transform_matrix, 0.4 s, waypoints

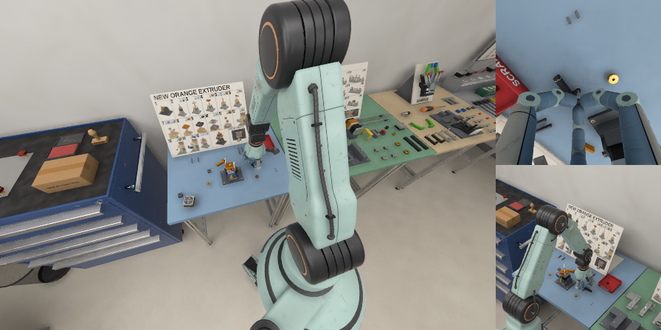R 367 -155 32, 1 0 -100, -12 99 -1, 7, tips 0 -11 133, 10 6 133, -10 6 133. Base. Camera 27 164 678, 45 -36 -82, -63 -77 0
matrix: -0.993 -0.118 0.011 0.367 -0.118 0.993 -0.004 -0.155 -0.011 -0.006 -1.000 0.032; gripper: 0.007; thumb: 0.000 -0.011 0.133; index: 0.010 0.006 0.133; middle: -0.010 0.006 0.133
base: 0.000 0.000 0.000

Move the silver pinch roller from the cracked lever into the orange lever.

matrix: -0.952 0.305 0.002 0.386 0.305 0.952 -0.002 -0.141 -0.002 -0.001 -1.000 0.056; gripper: 0.004; thumb: 0.000 -0.010 0.132; index: 0.008 0.005 0.132; middle: -0.009 0.005 0.132
